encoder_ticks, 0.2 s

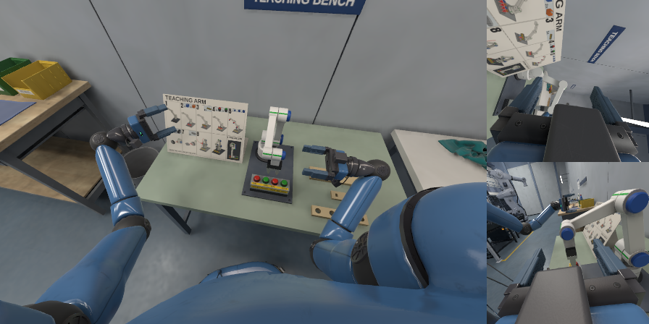R joints 49 9 113 104 -112 -56, 421 -298 1037, 39 92 0, 92 -39 0, 94. L joints 17 34 82 88 -85 26, 677 170 1080, 38 -92 0, 0 0 100, 94. Torso joints 589. Base. Camera 103 -14 1507, 59 -11 -80, -19 -98 0
2601,2153,3330,3232,778,1416,94,2246,2437,2979,3048,1078,2345,94,589,0,0,2048

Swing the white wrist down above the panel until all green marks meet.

2614,2169,3331,3248,770,1437,94,2246,2437,2978,3048,1078,2345,94,589,0,0,2048
